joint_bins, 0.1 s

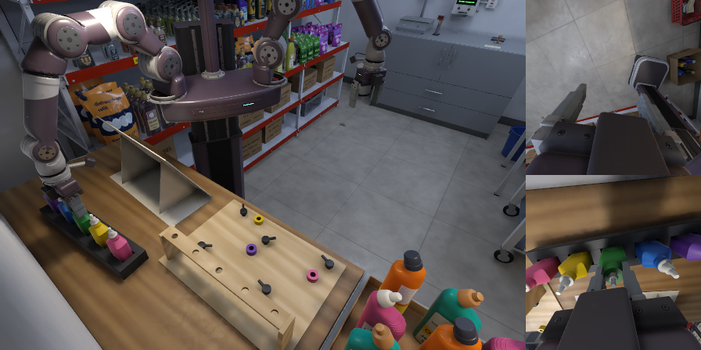R joints 57 35 44 76 -1 25 -3, 277 -524 132, -1 0 -100, -81 -59 1, 32. L joints 60 19 17 109 0 35 -60, 239 499 295, 0 0 -100, 0 -100 0, 94. Torso joints 898. Base. Camera 1036 -225 762, -72 29 -64, 36 93 1

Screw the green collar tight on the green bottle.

128 128 128 128 128 128 168 73 128 128 128 128 128 128 128 255 128 128 128 128
